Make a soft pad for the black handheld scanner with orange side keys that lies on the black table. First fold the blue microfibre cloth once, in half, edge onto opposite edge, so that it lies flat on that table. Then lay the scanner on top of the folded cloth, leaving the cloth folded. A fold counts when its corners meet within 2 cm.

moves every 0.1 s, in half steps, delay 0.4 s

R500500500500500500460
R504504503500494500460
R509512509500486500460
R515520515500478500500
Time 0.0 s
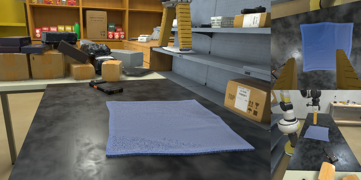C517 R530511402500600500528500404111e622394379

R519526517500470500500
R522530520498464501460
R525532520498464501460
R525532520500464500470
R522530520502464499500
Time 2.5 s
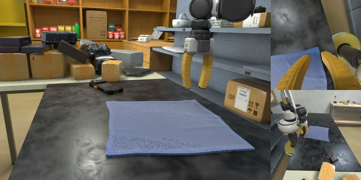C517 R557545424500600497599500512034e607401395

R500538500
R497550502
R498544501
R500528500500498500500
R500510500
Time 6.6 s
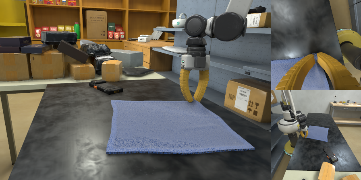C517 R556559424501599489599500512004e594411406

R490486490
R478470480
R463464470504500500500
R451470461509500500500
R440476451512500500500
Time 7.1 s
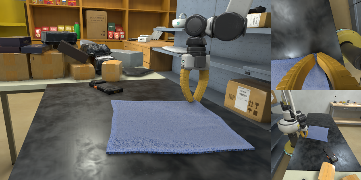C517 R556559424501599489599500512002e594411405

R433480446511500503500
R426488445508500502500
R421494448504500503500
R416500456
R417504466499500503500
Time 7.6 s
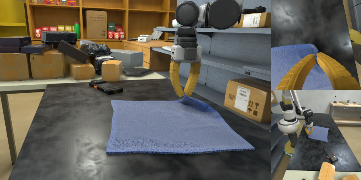C517 R543550413502600496599498512002e596406394

R413508487
R413512508
R426514523
R445516533
R455516539
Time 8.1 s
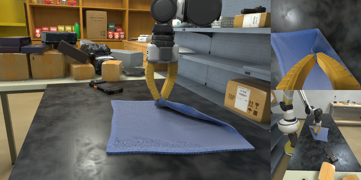C517 R521550402501600500599499512002e588409387

R459518541
R466516537
R473514533
R486508519
hold
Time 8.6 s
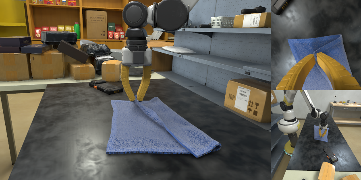C517 R504554410501600499599499512002e577418390

hold
R500500500
R500500500500500500534
R500500500
hold
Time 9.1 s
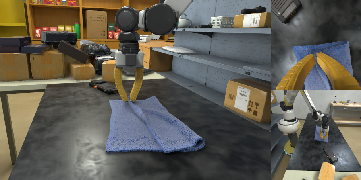C517 R499556415500600499599500512002e574423394

hold
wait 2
R500496500
R500476500
R501454497
R506444485
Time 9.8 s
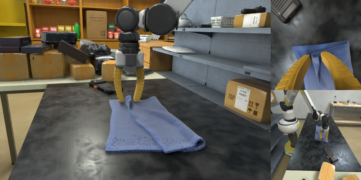C517 R499556415500600499599500512034e574423394

R509448467
R518468442
R526486419500502500500
R531496405
R532500402500502500500
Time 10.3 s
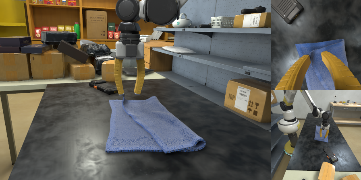C517 R500546413501600499599500512034e580416390

R532500402
R532500402
R532500402499502498500
R532500402
R532500402497502499500
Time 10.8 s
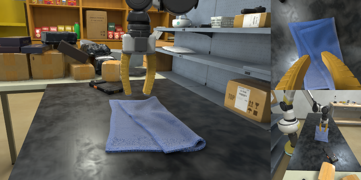C517 R506543392500600500599500511034e585411382

R533500399
R532500402
R528500411
R523500430497502499500
R516500450
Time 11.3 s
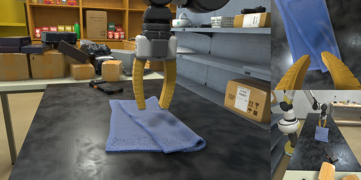C517 R516543362500600500600500509034e590407368

R509500475
R502500492
hold
hold
R499518510500490500500
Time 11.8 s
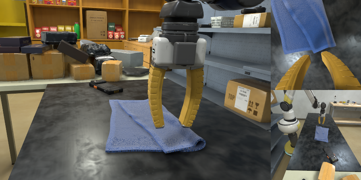C517 R522543342500600500600500508034e593406361

R496536518500478500500
R495544519500474500500
R496542518500474500500
R496534514500482500500
R498526508500492500500
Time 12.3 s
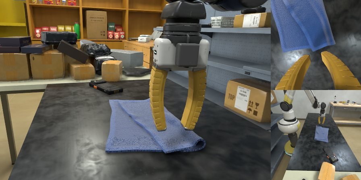C517 R522544343500600499599500511034e592407361

R499524503
R500522500
R500514500
hold
hold
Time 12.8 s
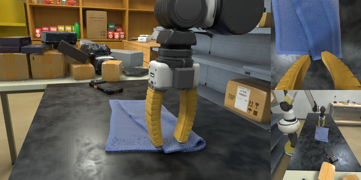C517 R521555347500600499596500529034e583413361

hold
R500502500500500500490
R500502500500500500490
R500502500500500500490
hold
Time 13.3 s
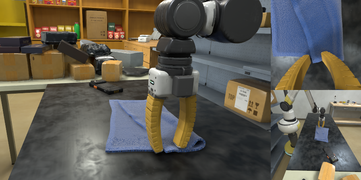C517 R521557347500600499596500529034e581414361

R500502500500500500490
R497502499500500500490
R497500499500500500492
R500500500500500500492
R500500500500500500495
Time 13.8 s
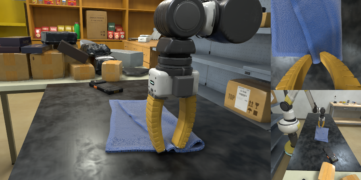C517 R521557347501600499596500529021e581414361

hold
hold
hold
hold
hold
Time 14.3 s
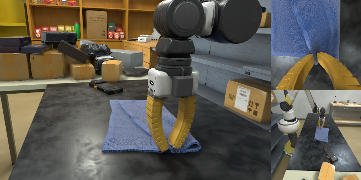C517 R521557347501600499596499529007e581414361

R493492499
R478474501
R460470502500506500500
R444484502500518500500
R433498503501524502500
R429504503501526502500
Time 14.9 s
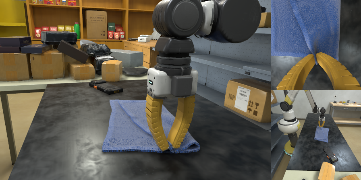C517 R520557347501600499596499529003e581414361

R435506502499522503500
R445510501
R453512501501504502500
R457514501
R469510501
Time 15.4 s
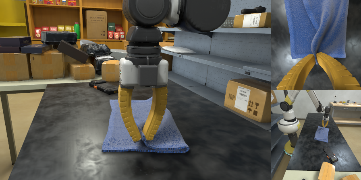C517 R503553348501600500599499512003e576419362

R485504502
hold
hold
R488500500500510500500
R477500499500520500500
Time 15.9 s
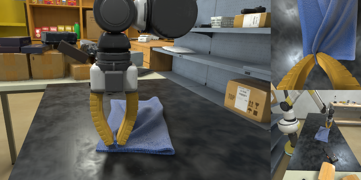C517 R492556348501600500600499508003e571424362

R481502499500516500500
hold
hold
R496480500
R491466500
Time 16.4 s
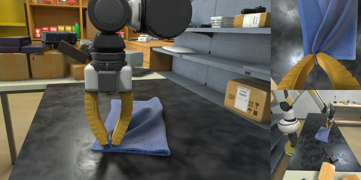C517 R490556348501600500600499501003e569426362

R484476500498506501500
R478502498498510501500
R486522499500508500500
R496528500
R500520500
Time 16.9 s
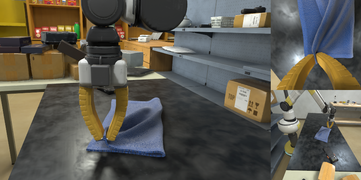C517 R488552348501600500600499499003e571424362

hold
hold
hold
hold
hold
